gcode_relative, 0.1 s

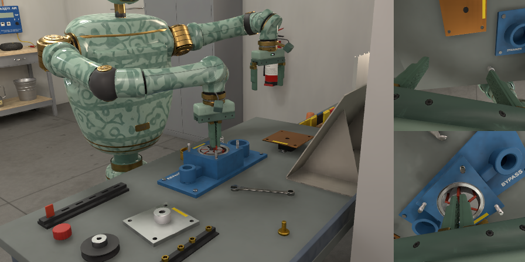R 509 34 101, -1 1 -100, -34 -94 0, 4. L 420 362 212, 0 0 -100, -17 -99 0, 103. Base. Camera 1332 -673 491, -75 58 -31, 62 78 -4

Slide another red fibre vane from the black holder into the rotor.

T1 G91 G1 X-0.3 Y0.2 Z-5.7 A0.0 B0.0 C0.0 S0.0
